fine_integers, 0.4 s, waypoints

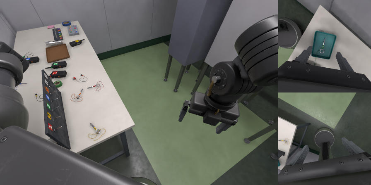R 376 -92 352, 0 0 -100, 0 -100 0, 110. L 70 683 138, -8 3 -100, 31 95 0, 80. Base. Camera 122 28 743, 60 23 -76, 35 -94 0
37570,-9161,35189,31412,-14,-4,11000,7044,68283,13829,-4845,-30176,-202,7967,0,0,0

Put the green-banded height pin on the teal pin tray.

done
